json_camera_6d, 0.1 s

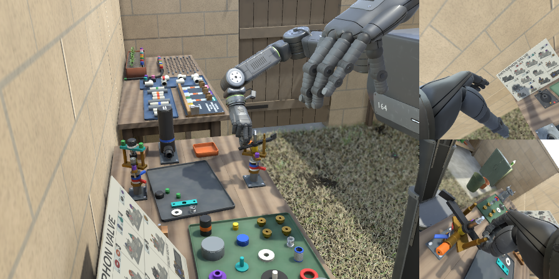R 107 6 1245, -6 92 38, 32 38 -87, 10, tips 14 29 104, 20 50 105, 5 52 105, -8 35 47, -18 35 42. L 158 -57 444, 3 91 40, 96 -14 25, 81, tips 13 10 103, 18 -89 104, 3 -90 105, -11 -90 102, -24 -88 86. Base. Camera 1522, -3 -91 -40
{"right": {"position": [0.107, 0.006, 1.245], "rotation": [0.945, -0.065, 0.321, 0.322, 0.377, -0.869], "gripper": 0.010, "thumb": [0.014, 0.029, 0.104], "index": [0.020, 0.050, 0.105], "middle": [0.005, 0.052, 0.105], "ring": [-0.008, 0.035, 0.047], "little": [-0.018, 0.035, 0.042]}, "left": {"position": [0.158, -0.057, 0.444], "rotation": [-0.289, -0.380, 0.879, 0.957, -0.143, 0.253], "gripper": 0.081, "thumb": [0.013, 0.010, 0.103], "index": [0.018, -0.089, 0.104], "middle": [0.003, -0.090, 0.105], "ring": [-0.011, -0.090, 0.102], "little": [-0.024, -0.088, 0.086]}, "base": [0.000, 0.000, 0.000]}

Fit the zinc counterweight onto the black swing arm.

{"right": {"position": [0.109, 0.011, 1.239], "rotation": [0.895, -0.134, 0.425, 0.444, 0.348, -0.826], "gripper": 0.000, "thumb": [0.014, 0.040, 0.101], "index": [0.019, 0.045, 0.103], "middle": [0.005, 0.048, 0.103], "ring": [-0.008, 0.034, 0.048], "little": [-0.018, 0.035, 0.042]}, "left": {"position": [0.158, -0.057, 0.445], "rotation": [-0.289, -0.380, 0.878, 0.957, -0.144, 0.253], "gripper": 0.081, "thumb": [0.013, 0.010, 0.103], "index": [0.018, -0.089, 0.104], "middle": [0.003, -0.090, 0.105], "ring": [-0.011, -0.090, 0.102], "little": [-0.024, -0.088, 0.086]}, "base": [0.000, 0.000, 0.000]}
